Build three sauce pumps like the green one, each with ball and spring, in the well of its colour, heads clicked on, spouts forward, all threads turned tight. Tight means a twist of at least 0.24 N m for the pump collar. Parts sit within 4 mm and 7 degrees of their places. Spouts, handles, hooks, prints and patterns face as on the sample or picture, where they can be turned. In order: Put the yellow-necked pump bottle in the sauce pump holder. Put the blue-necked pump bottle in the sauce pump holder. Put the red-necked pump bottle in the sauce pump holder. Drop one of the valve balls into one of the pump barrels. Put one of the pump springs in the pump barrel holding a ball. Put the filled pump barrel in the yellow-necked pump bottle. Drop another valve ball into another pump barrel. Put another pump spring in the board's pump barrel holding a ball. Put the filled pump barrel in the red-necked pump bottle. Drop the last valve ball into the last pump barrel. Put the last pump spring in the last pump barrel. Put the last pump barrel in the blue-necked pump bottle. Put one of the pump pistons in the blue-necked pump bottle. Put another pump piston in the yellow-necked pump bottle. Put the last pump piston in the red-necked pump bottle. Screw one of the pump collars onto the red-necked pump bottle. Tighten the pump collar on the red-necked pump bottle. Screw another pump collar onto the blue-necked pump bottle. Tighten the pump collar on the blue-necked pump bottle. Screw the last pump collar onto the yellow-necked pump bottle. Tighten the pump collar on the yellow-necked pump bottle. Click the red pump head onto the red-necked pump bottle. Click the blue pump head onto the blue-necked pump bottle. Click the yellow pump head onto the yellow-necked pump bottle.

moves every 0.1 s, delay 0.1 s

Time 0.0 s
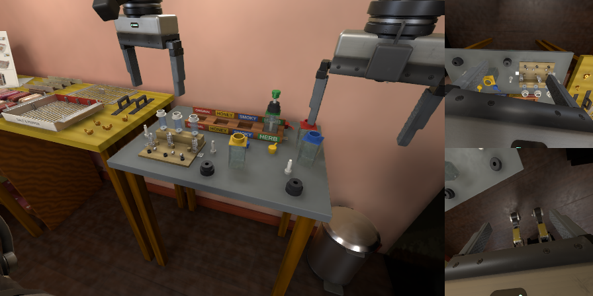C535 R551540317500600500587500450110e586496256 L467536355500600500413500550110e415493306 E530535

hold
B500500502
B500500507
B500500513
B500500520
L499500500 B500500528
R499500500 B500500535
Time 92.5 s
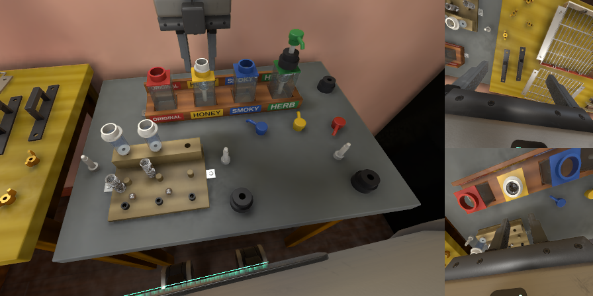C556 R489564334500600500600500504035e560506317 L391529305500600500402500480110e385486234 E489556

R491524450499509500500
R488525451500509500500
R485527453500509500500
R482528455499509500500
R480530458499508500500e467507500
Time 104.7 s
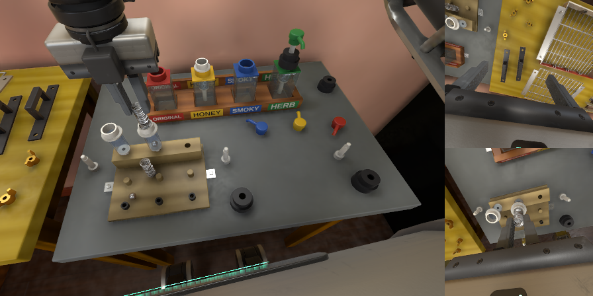C556 R465563311500600500599500514018e537507316 L391529305500600500402500480110e385486234 E489556

R500518500501500500500e499505501
R500514500
R500508500
hold
hold
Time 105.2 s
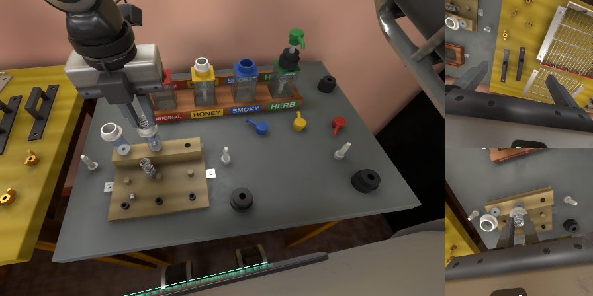C556 R465571311500600500599500514018e537510316 L391529305500600500402500480110e385486234 E489556

hold
R500500500500500500517
hold
hold
hold
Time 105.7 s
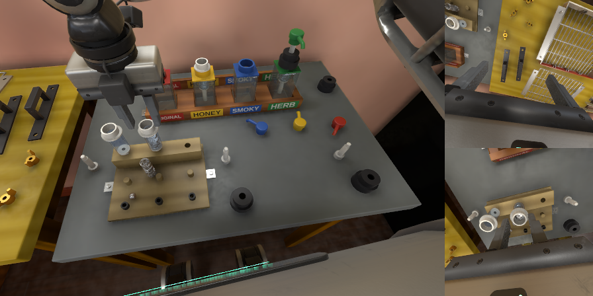C556 R465571311500600500599500514035e537510316 L391529305500600500402500480110e385486234 E489556

hold
hold
R500504500
R501508500
R501508500
R500505500
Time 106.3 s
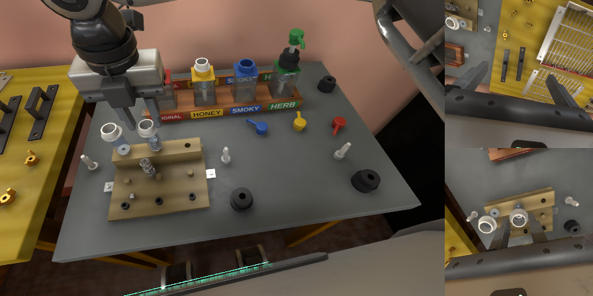C556 R466573311500600500599500514035e537511317 L391529305500600500402500480110e385486234 E489556

R500503500
hold
R500500500
hold
R500500500500500500487
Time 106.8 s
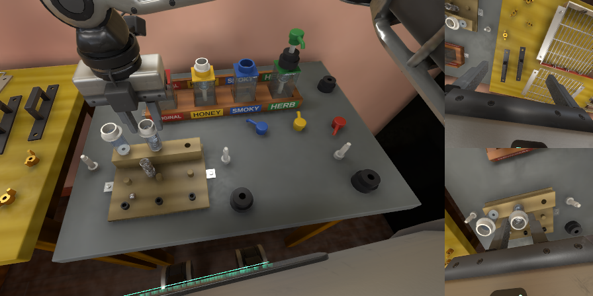C556 R466574311500600500599500514035e537512317 L391529305500600500402500480110e385486234 E489556

hold
R500500500
hold
R500500500500500500494
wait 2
R500489500
R500477500
R500463503
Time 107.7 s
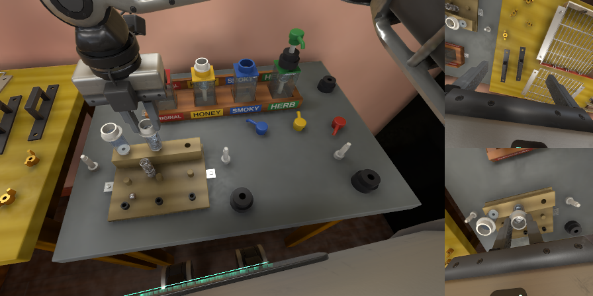C556 R466573311500600500599500515026e537511317 L391529305500600500402500480110e385486234 E489556

R499455507
R499453516e499478493
R499457526e496481493
R498463536e493486493
R498469542
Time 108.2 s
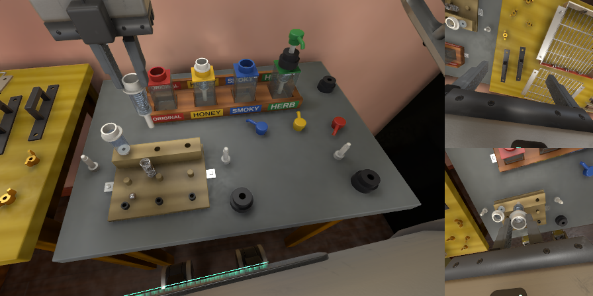C556 R465549320500600500599500515026e536500313 L391529305500600500402500480110e385486234 E489556

R498476547
R497482549
R497492546
R498503541
R499517528
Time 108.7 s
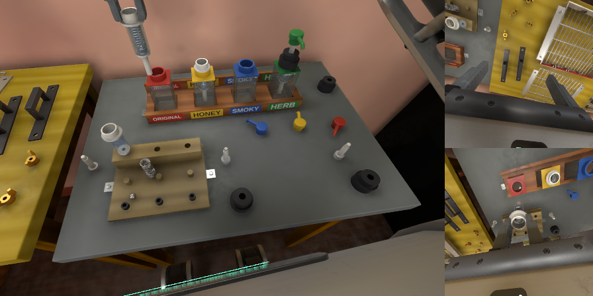C556 R464539344500600499599500515026e523502308 L391529305500600500402500480110e385486234 E489556

R500527516
R500531507
R500529502500500500500
R500522500
R500514500e502503503
